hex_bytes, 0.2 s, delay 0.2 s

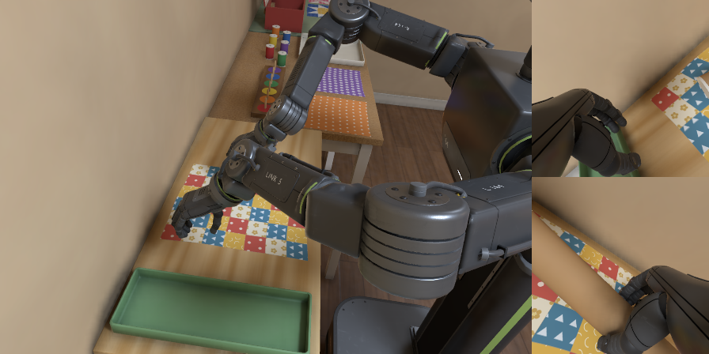R -17 597 758, 1 100 0, -92 1 39, 40, tips 12 9 104, 17 62 105, 3 62 105, -11 61 102, -23 59 92. L -88 547 508, 0 100 0, 99 0 -14, 36, tips 13 -15 105, 18 -64 105, 3 -64 105, -10 -64 102, -23 -66 92. Base. Camera 661, 4 63 77, 100 -7 0

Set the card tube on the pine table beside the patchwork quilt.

8D27FB8487FA7E4711AF48008008008008008008008008008008008008008008007FC7FF8018008008008D6800800800800800800800800800800800800800800800800800800
